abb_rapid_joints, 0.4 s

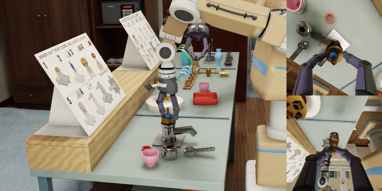R joints 128 52 -118 123 -43 29 -7, 339 -164 242, 0 58 -82, -100 0 0, 1, tips 0 -9 145, 0 9 146. L joints 113 8 -127 95 -55 19 -49, 403 144 94, 1 1 -100, 70 -71 -1, 39, tips 0 28 146, 0 -28 146. Torso joints 538. Base. Camera 150 1428 589, 24 -92 -30, -97 -24 -5
T_ROB_R: MoveAbsJ [128.0,52.4,-117.7,123.4,-42.8,28.6,-6.7], vmax, fine, tool0;
T_ROB_R: g_MoveTo 0.7;
T_ROB_R: Set_thumb [0.0,-8.6,144.8];
T_ROB_R: Set_index [0.0,8.7,145.8];
T_ROB_L: MoveAbsJ [113.4,7.5,-127.4,95.3,-54.7,18.7,-48.9], vmax, fine, tool0;
T_ROB_L: g_MoveTo 39.5;
T_ROB_L: Set_thumb [0.0,28.2,145.7];
T_ROB_L: Set_index [0.0,-27.8,146.3];
Set_torso [538.4];
Set_base [0.0,0.0,0.0];

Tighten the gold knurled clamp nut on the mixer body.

T_ROB_R: MoveAbsJ [127.9,52.3,-117.8,123.3,-42.8,28.6,-6.8], vmax, fine, tool0;
T_ROB_R: g_MoveTo 0.0;
T_ROB_R: Set_thumb [0.0,20.6,126.7];
T_ROB_R: Set_index [0.0,-37.2,106.8];
T_ROB_L: MoveAbsJ [114.1,8.3,-128.3,96.7,-53.0,18.0,-104.1], vmax, fine, tool0;
T_ROB_L: g_MoveTo 24.5;
T_ROB_L: Set_thumb [0.0,3.5,136.7];
T_ROB_L: Set_index [0.0,7.9,131.4];
Set_base [0.0,0.2,0.0];
